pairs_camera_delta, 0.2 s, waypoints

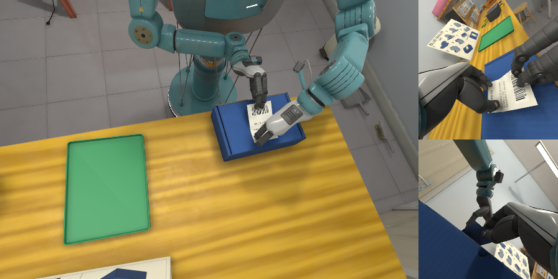R 144 -103 608, 15 98 14, 20 11 -97, 0, tips 15 43 124, 21 53 125, 4 54 124. L 163 -19 600, -12 32 94, 76 -57 29, 37, tips 15 -20 124, 21 -72 125, 4 -72 125. Base. Camera 1449, 12 -32 -94

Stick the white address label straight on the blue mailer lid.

R: position x=+0 y=+0 z=+0 thumb thumb_x=+1 thumb_y=+11 thumb_z=-4 index index_x=-1 index_y=-10 index_z=-4 middle middle_x=+1 middle_y=-5 middle_z=-3 | L: position x=+0 y=+1 z=+6 rotation rx=+0.2 ry=+0.1 rz=+0.0 thumb thumb_x=+0 thumb_y=-1 thumb_z=+1 index index_x=+1 index_y=-1 index_z=+1 middle middle_x=+0 middle_y=-1 middle_z=+0
